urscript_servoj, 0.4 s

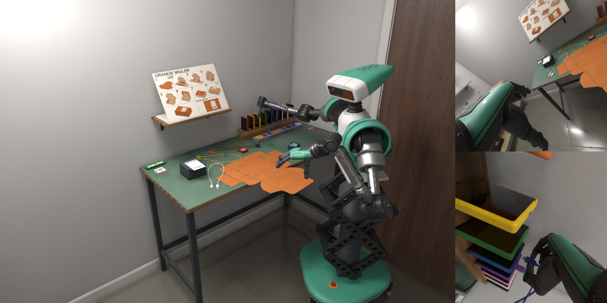R joints 57 56 -17 43 -20 -75 -3, 393 -834 1038, -71 -59 -39, 65 -76 -4, 2, tips 19 35 106, 18 59 107, 7 45 63, -11 43 56, -22 42 51. L joints 6 49 46 132 86 -95 -6, 370 342 1124, 24 -13 -96, -84 46 -27, 96, tips 15 12 123, 21 -106 124, 4 -106 125, -13 -107 122, -28 -104 102. Torso joints 268. Base. Camera 552 1536 1763, 6 -91 -42, -100 -5 -4
servoj([0.9896, 0.9825, -0.2884, 0.7482, -0.3488, -1.3004, -0.0524]) # right
rq_move(249) # right
set_thumb([0.019, 0.035, 0.106]) # right
set_index([0.018, 0.059, 0.107]) # right
set_middle([0.007, 0.045, 0.063]) # right
set_ring([-0.011, 0.043, 0.056]) # right
set_little([-0.022, 0.042, 0.051]) # right
servoj([0.1035, 0.8493, 0.7963, 2.3084, 1.5009, -1.6633, -0.1090]) # left
rq_move(0) # left
set_thumb([0.015, 0.012, 0.123]) # left
set_index([0.021, -0.106, 0.124]) # left
set_middle([0.004, -0.106, 0.125]) # left
set_ring([-0.013, -0.107, 0.122]) # left
set_little([-0.028, -0.104, 0.102]) # left
set_torso([0.268])
set_base([0.000, 0.000, 0.0000])

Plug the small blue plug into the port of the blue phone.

servoj([0.9704, 0.9801, -0.2879, 0.7464, -0.3396, -1.2876, -0.0580]) # right
rq_move(255) # right
set_thumb([0.019, 0.039, 0.104]) # right
set_index([0.019, 0.054, 0.105]) # right
set_middle([0.007, 0.045, 0.062]) # right
set_little([-0.021, 0.042, 0.051]) # right
set_base([0.000, 0.000, -0.0001])
